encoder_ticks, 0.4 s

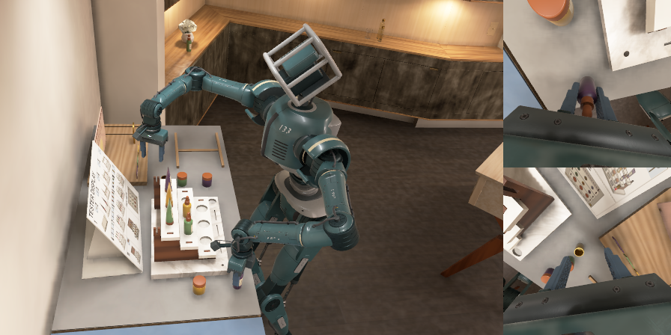R joints 94 49 -95 93 93 -88 -7, 500 -257 149, 0 0 -100, 77 -64 0, 62. L joints 93 69 -118 117 79 -67 6, 369 317 19, 0 0 -100, -69 -72 0, 30. Torso joints 438. Base. Camera 860 1216 1188, -39 -72 -58, -91 41 10
3122,2604,968,3102,3101,1045,1973,62,3108,2834,700,3377,2945,1285,2115,30,438,0,0,2048

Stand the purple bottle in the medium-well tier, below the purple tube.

3122,2604,968,3102,3101,1046,1973,62,3111,2836,703,3380,2947,1280,2115,0,438,0,0,2048
